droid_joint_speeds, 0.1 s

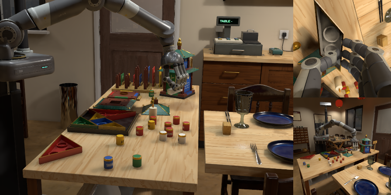R joints -50 61 9 58 -43 64 51, 553 589 117, 27 0 -96, 96 -2 27, 0, tips 0 -12 175, 30 8 177, 0 8 177, -30 7 177. Torso joints 816. Base. Camera 1417 -949 515, -54 80 -25, 83 56 2

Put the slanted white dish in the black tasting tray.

[-0.12, -0.46, -0.28, 0.88, 0.21, -0.18, 1.37, 1.00, 0.000, 0.000, 0.000, 0.000, 0.000, 0.000, 0.000, 0.000, 0.000, 0.000, 0.000, 0.000, 0.000, 0.000, 0.000, 0.00]
